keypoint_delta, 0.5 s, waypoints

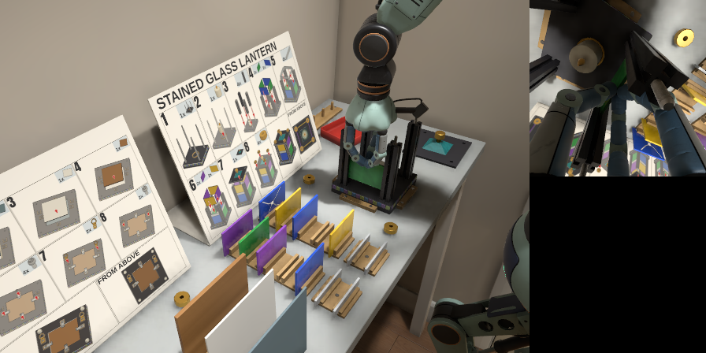R 193 513 769, 3 100 3, -60 4 -80, 0, tips 0 -10 147, 5 5 145, -5 5 145. Base. Camera 1396, -2 58 81, 100 3 0

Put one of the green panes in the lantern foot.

R501527500501499504496500496t500515492i485490489m515490489 B500500500
